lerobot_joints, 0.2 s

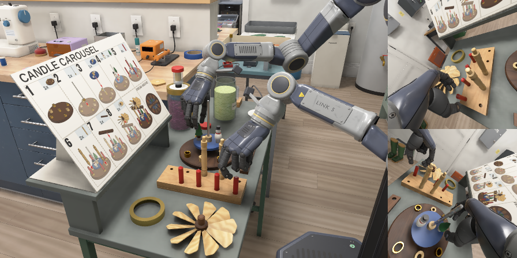R joints 4 43 -39 60 54 -65 -47, 561 38 916, 3 6 -100, 33 94 6, 33, tips 14 23 124, 24 71 125, 7 71 125, -10 40 64, -21 39 57. L joints 91 24 -113 113 -11 -87 66, 409 254 900, 0 0 -100, -77 -64 0, 36, tips 15 -21 125, 24 -72 125, 7 -73 125, -10 -40 66, -21 -39 60. Torso joints 680. Base. Camera 350 927 1380, 22 -85 -47, -97 -23 -2
{"right_j1.pos": 4.4, "right_j2.pos": 43.4, "right_j3.pos": -39.4, "right_j4.pos": 59.8, "right_j5.pos": 54.0, "right_j6.pos": -65.2, "right_j7.pos": -47.0, "right_grip.pos": 34, "right_thumb_x.pos": 14.4, "right_thumb_y.pos": 22.9, "right_thumb_z.pos": 124.1, "right_index_x.pos": 23.8, "right_index_y.pos": 70.6, "right_index_z.pos": 125.3, "right_middle_x.pos": 6.6, "right_middle_y.pos": 70.8, "right_middle_z.pos": 125.2, "right_ring_x.pos": -10.2, "right_ring_y.pos": 40.2, "right_ring_z.pos": 63.9, "right_little_x.pos": -21.3, "right_little_y.pos": 39.1, "right_little_z.pos": 57.3, "left_j1.pos": 90.7, "left_j2.pos": 24.3, "left_j3.pos": -113.0, "left_j4.pos": 112.5, "left_j5.pos": -11.5, "left_j6.pos": -87.0, "left_j7.pos": 66.5, "left_grip.pos": 38, "left_thumb_x.pos": 15.2, "left_thumb_y.pos": -21.2, "left_thumb_z.pos": 124.7, "left_index_x.pos": 23.5, "left_index_y.pos": -72.4, "left_index_z.pos": 125.1, "left_middle_x.pos": 6.6, "left_middle_y.pos": -72.6, "left_middle_z.pos": 125.1, "left_ring_x.pos": -10.2, "left_ring_y.pos": -39.9, "left_ring_z.pos": 66.1, "left_little_x.pos": -21.1, "left_little_y.pos": -38.8, "left_little_z.pos": 59.6, "t1.pos": 680.1, "forward.pos": 0.0, "left.pos": 0.0, "turn_left.pos": 0.0}

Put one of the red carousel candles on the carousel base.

{"right_j1.pos": 5.5, "right_j2.pos": 45.7, "right_j3.pos": -38.7, "right_j4.pos": 63.9, "right_j5.pos": 53.9, "right_j6.pos": -70.4, "right_j7.pos": -43.5, "right_grip.pos": 34, "right_thumb_x.pos": 14.6, "right_thumb_y.pos": 22.2, "right_thumb_z.pos": 124.2, "right_index_x.pos": 23.8, "right_index_y.pos": 70.4, "right_index_z.pos": 125.3, "right_middle_x.pos": 6.6, "right_middle_y.pos": 70.9, "right_middle_z.pos": 125.1, "right_ring_x.pos": -10.2, "right_ring_y.pos": 40.2, "right_ring_z.pos": 65.9, "right_little_x.pos": -20.9, "right_little_y.pos": 39.4, "right_little_z.pos": 58.9, "left_j1.pos": 90.5, "left_j2.pos": 24.3, "left_j3.pos": -112.8, "left_j4.pos": 112.6, "left_j5.pos": -11.4, "left_j6.pos": -87.1, "left_j7.pos": 66.3, "left_grip.pos": 38, "left_thumb_x.pos": 15.3, "left_thumb_y.pos": -21.1, "left_thumb_z.pos": 124.7, "left_index_x.pos": 23.5, "left_index_y.pos": -71.6, "left_index_z.pos": 125.0, "left_middle_x.pos": 6.6, "left_middle_y.pos": -72.7, "left_middle_z.pos": 125.1, "left_ring_x.pos": -10.4, "left_ring_y.pos": -40.5, "left_ring_z.pos": 65.2, "left_little_x.pos": -20.9, "left_little_y.pos": -39.3, "left_little_z.pos": 59.3, "t1.pos": 680.2, "forward.pos": 0.1, "left.pos": -0.1, "turn_left.pos": 0.0}
